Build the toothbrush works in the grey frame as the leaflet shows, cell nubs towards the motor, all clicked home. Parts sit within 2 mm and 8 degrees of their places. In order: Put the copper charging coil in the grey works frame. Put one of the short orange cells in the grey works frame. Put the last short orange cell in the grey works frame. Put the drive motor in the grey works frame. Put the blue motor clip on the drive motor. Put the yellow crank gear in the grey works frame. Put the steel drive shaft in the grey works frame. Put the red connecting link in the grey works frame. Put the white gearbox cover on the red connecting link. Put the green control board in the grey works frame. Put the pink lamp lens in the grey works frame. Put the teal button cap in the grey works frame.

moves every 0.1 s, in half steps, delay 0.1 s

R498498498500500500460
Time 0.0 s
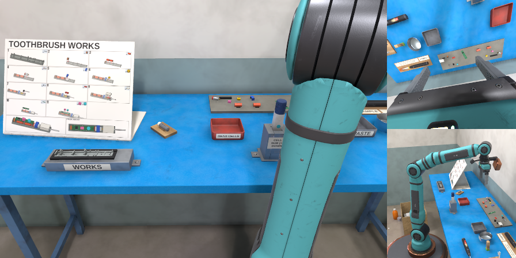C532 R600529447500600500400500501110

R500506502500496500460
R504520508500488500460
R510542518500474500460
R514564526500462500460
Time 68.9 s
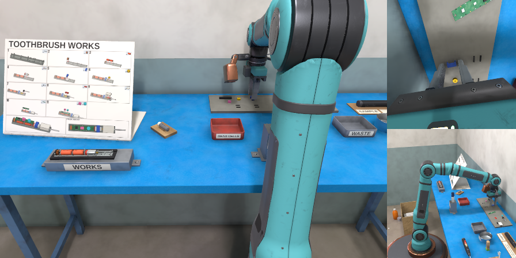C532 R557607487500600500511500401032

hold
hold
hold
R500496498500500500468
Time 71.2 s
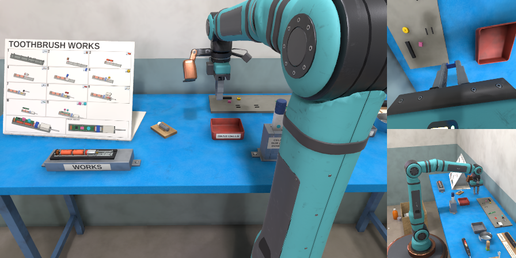C532 R515595455501600500508500400021

R374500401
R376500402
R375500401498502502500
R375498401
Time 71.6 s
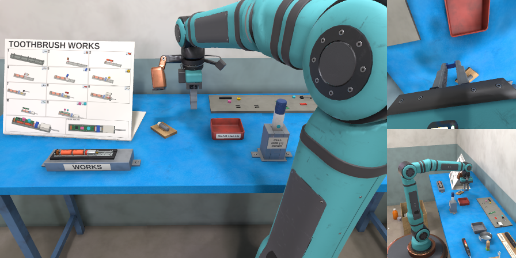C532 R493595438501600501506501400021

R375498401498504502500
R375498400
R376498401
R375498402500502502500
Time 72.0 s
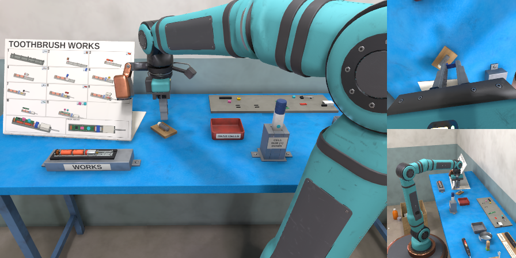C532 R471595421501600500504500400021

R375498402
R377498404500504502500
R384500409
R394500416
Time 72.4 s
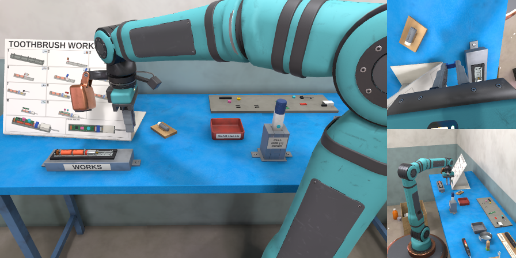C532 R449595404501600501502501400021

R409500429498502502500
R427500441
R451506459
R470514474
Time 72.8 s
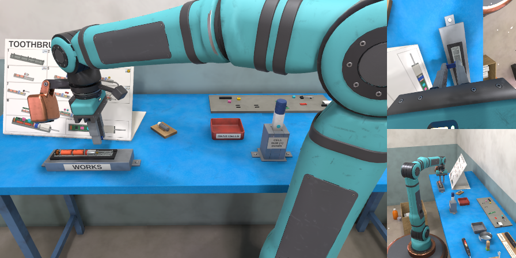C532 R434595392501600500501500400021

R486516488
R494512494
hold
hold
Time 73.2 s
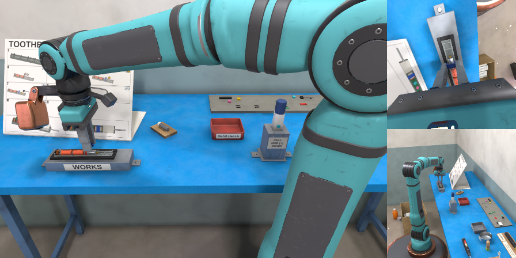C532 R431598390501600500501500400021

hold
hold
hold
R504498498
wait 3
